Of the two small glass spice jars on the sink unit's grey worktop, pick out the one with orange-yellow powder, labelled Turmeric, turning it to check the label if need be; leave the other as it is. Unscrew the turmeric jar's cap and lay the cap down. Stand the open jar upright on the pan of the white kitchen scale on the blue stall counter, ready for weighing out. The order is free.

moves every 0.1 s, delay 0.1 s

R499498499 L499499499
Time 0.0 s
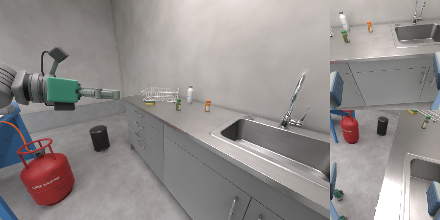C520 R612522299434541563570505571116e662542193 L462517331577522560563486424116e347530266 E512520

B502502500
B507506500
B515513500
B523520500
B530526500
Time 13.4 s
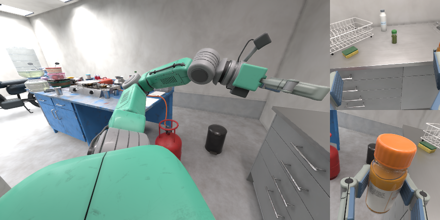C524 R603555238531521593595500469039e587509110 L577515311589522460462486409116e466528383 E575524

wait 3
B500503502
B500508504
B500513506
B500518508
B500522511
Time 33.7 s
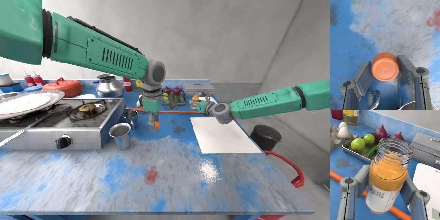C532 R548579403464520591593500536039e626524311 L491576340500600500476500403038e438492278 E485532

R536497538500509500500 L499522499500512500500e498519511
R535497539500509500500 L499523499500512500500e500518510
R535497539500509500500 L499522498501511500500e501516509
R535497538500509500500 L499521498501511500500
R532499535500509500500 L499518498500510500500
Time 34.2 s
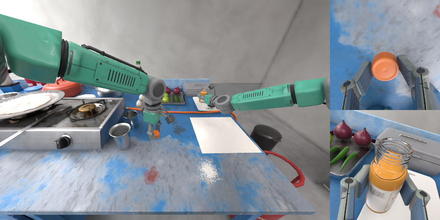C532 R567579425480521596598500521039e623525314 L491589339500600500456500410038e437499282 E485532

R528503531501508500500 L499515499500507500500
R520510522501506500500 L500513499500504500500
R513515513500504499500 L500512498
R505516505 L500511498
R500514500 L499510498
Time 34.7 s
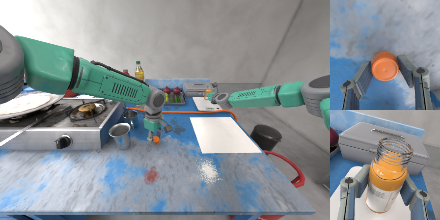C532 R581584440491521597600500509039e617531319 L491598339500600500446500416038e437504284 E485532

R498508498
hold
L499498498
hold
R499497498
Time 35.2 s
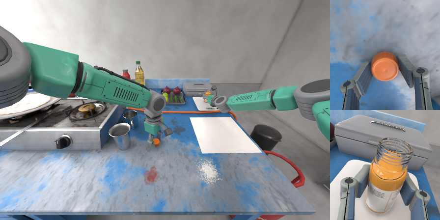C532 R581588441492521597600500508039e616535320 L491601339500600500446500416038e438506285 E485532

hold
L499498499
R499496498
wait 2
R499497498
hold
R499498498 L499499498
R499500498 L499501498
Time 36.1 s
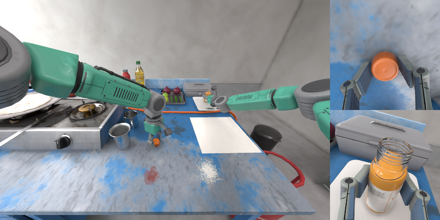C532 R581588441492521597600500508039e616534320 L491601339500600500446500416038e438506285 E485532

R499501498 L499503499
R499502498 L499504499
R499502499 L499503499
R500502499 L499504498
R499497498 L499499499
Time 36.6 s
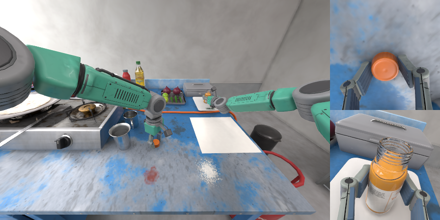C532 R581590441492520598600500508039e616536320 L490602340500600500446500416038e438506286 E485532

hold
hold
hold
hold
hold
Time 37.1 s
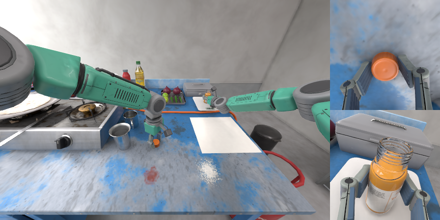C532 R581590440492521597600500508039e616535320 L490602340500600500446500416038e438506285 E485532

R499498499500500500533 L499499498500500500520
hold
hold
hold
hold
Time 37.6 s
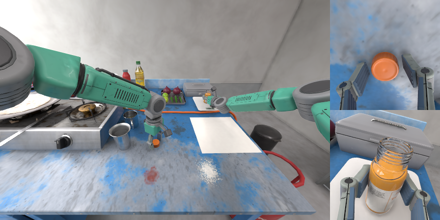C532 R581590441492521597600500508046e616535320 L490602339500600500446500416058e438506285 E485532

hold
hold
hold
R500496495 L499494498
R501492484 L499484498
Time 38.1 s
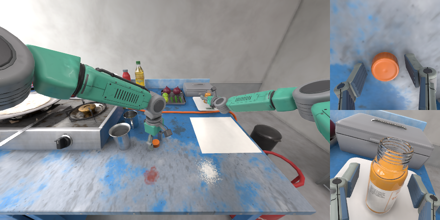C532 R581590440492521597600500508072e616535320 L490602339500600500446500416058e438506285 E485532

R502486472 L499473498502500499500
R503480462498500500500 L497465496506500497500
R502477458493500500500 L495462494511500496500e485469483
R502473458488500499500 L493465492514500495500
R501471461484500499500 L492469492515500494500
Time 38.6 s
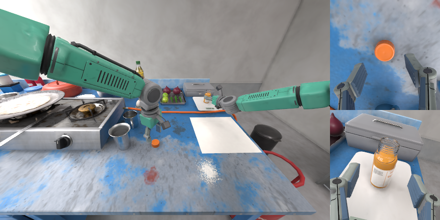C532 R582582424492528596600500508072e627527311 L489587338504599511446512416058e434495279 E485532

R501473465483500499500e499448480 L492471492516500494500
R501477471484500499500 L493472492515500494500
R502481478488500499500 L493474493514500495500
R501487485492500499500 L494478494512500496500
R501493493 L496484495509500497500
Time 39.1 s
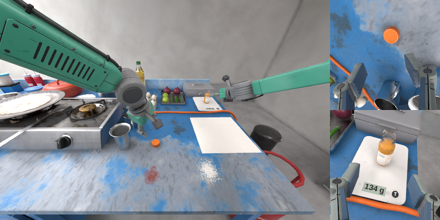C532 R584571409492551586600500509072e628503301 L486573335514592538449539423058e430476264 E485532

L497489497506500498500e500493491
Le498499499
hold
hold
hold
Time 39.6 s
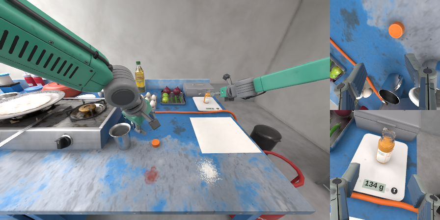C532 R584571408493552585600500509072e627499300 L485569334516588544450546426058e430471258 E485532

hold
hold
R499498499
hold
hold
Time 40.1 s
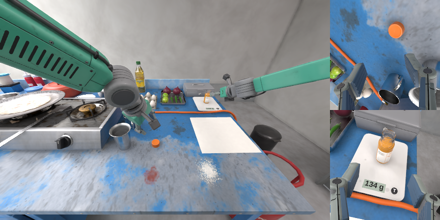C532 R584571408493552585600500509072e627499300 L485570334516588544450546426058e430471258 E485532

hold
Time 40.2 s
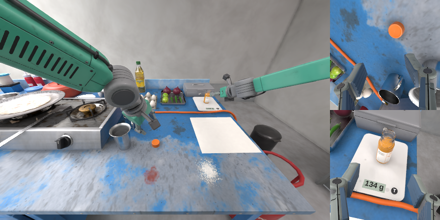C532 R584571408493552585600500509072e627499300 L485570334516588544450546426058e430471258 E485532

hold
hold
hold
R500498499
hold
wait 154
done
